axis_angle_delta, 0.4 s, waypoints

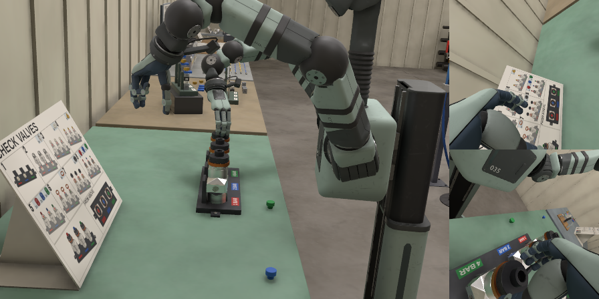R 408 -132 150, 0 -1 -100, -37 93 -1, 59, tips 13 3 105, 18 75 106, 4 75 106, -11 76 102. L 504 348 315, -1 0 -100, -82 57 1, 66, tips 13 0 105, 20 -79 106, 5 -78 106, -8 -34 55. Base. Camera 257 1372 547, 9 -95 -29, -99 -11 5

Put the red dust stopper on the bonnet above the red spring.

right position: 0.0 0.1 2.7; rotation: -0.69 0.32 0.65 0.1; gripper: 6.0; thumb: 0.0 0.0 0.0; index: 0.0 0.0 0.0; middle: 0.0 0.0 0.0; ring: 0.1 0.0 0.0
left position: 0.0 0.0 0.0; gripper: 6.6; thumb: 0.0 0.0 0.0; index: 0.0 0.0 0.0; middle: 0.0 0.0 0.0; ring: 0.0 0.0 0.0
base: 0.0 0.0 0.0
